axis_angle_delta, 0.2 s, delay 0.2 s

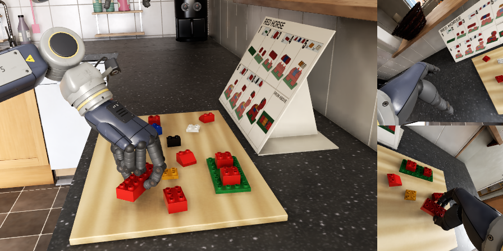R 400 -386 956, 0 0 -100, 71 -70 0, 26, tips 15 28 124, 23 68 125, 6 68 125, -10 40 63, -21 39 56. L 535 147 1219, 0 0 -100, -100 0 0, 96, tips 15 12 123, 21 -106 124, 4 -106 125, -13 -107 122, -28 -104 102. Base. Camera 286 -906 1253, 35 86 -36, 92 -39 -3

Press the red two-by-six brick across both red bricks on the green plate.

right position: 11.4 0.4 1.3; rotation: 0.00 -0.02 1.00 17.4; gripper: 1.1; thumb: 0.4 3.0 -1.1; index: -0.2 -1.8 -0.6; middle: 0.0 -1.6 -0.6; ring: 0.0 0.0 -0.4; little: 0.0 0.0 -0.2
left position: 0.1 0.0 -0.1; rotation: 0.11 0.99 -0.01 0.1
base: 0.0 0.0 0.0
